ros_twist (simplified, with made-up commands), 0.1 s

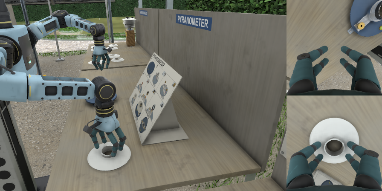R 405 -463 41, -1 0 -100, -64 77 1, 62, tips 19 -39 130, 19 39 131, -19 38 131, -19 -38 131. L 463 199 148, 0 0 -100, -76 -65 0, 30, tips 19 24 131, 19 -23 131, -19 -23 131, -19 23 131. Base. Camera 369 -1072 498, 25 88 -41, 96 -28 -3

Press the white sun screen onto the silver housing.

right_twist: {linear: {x: 0.001, y: -0.001, z: -0.005}, angular: {x: 0.00, y: 0.00, z: 0.00}}
right_gripper: {position: 0.062}
right_thumb: {thumb_x: 0.000, thumb_y: 0.000, thumb_z: 0.000}
right_index: {index_x: 0.000, index_y: 0.000, index_z: 0.000}
right_middle: {middle_x: 0.000, middle_y: 0.000, middle_z: 0.000}
right_ring: {ring_x: 0.000, ring_y: 0.000, ring_z: 0.000}
left_twist: {linear: {x: 0.000, y: 0.000, z: 0.000}, angular: {x: 0.00, y: 0.00, z: 0.00}}
left_gripper: {position: 0.031}
left_thumb: {thumb_x: 0.000, thumb_y: 0.000, thumb_z: 0.000}
left_index: {index_x: 0.000, index_y: 0.000, index_z: 0.000}
left_middle: {middle_x: 0.000, middle_y: 0.000, middle_z: 0.000}
left_ring: {ring_x: 0.000, ring_y: 0.000, ring_z: 0.000}
cmd_vel: {linear: {x: 0.000, y: 0.000}, angular: {z: 0.00}}
